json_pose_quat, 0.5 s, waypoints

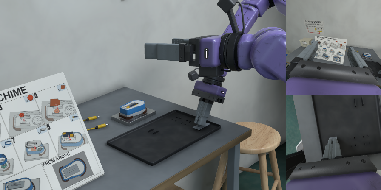R 424 -189 31, 27 36 -89, 80 -60 0, 4. L 472 325 426, 92 -39 -8, -40 -90 -17, 94. Base. Camera 375 1195 684, 15 -91 -37, -99 -15 -4
{"right": {"position": [0.424, -0.189, 0.031], "rotation": [0.106, -0.871, -0.432, -0.208], "gripper": 0.004}, "left": {"position": [0.472, 0.325, 0.426], "rotation": [0.078, 0.704, -0.207, 0.675], "gripper": 0.094}, "base": [0.000, 0.000, 0.000]}

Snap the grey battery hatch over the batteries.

{"right": {"position": [0.441, -0.195, 0.080], "gripper": 0.000}}
